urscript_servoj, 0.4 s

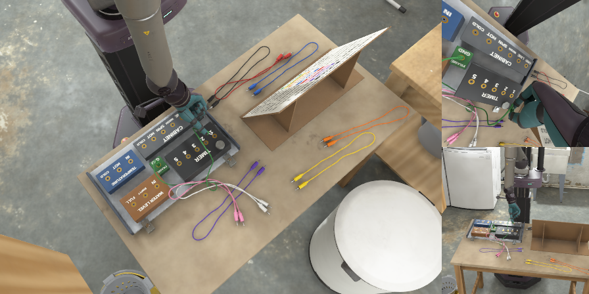R joints 8 48 -3 129 -74 -20 -105, 409 -12 133, 73 9 -67, -66 32 -68, 0, tips 14 36 125, 16 57 127, 7 45 63, -10 43 56, -21 41 51. Torso joints 867. Base. Camera 845 -233 1149, -33 21 -92, 63 77 -5
servoj([0.1406, 0.8409, -0.0502, 2.2510, -1.2986, -0.3463, -1.8239])
rq_move(255)
set_thumb([0.014, 0.036, 0.125])
set_index([0.016, 0.057, 0.127])
set_middle([0.007, 0.045, 0.063])
set_ring([-0.010, 0.043, 0.056])
set_little([-0.021, 0.041, 0.051])
set_torso([0.867])
set_base([0.000, 0.000, 0.0000])

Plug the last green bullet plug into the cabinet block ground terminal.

servoj([-0.3092, 0.8199, -0.1904, 2.2858, -0.8424, -0.0556, -1.8872])
set_thumb([0.015, 0.053, 0.120])
set_index([0.019, 0.041, 0.121])
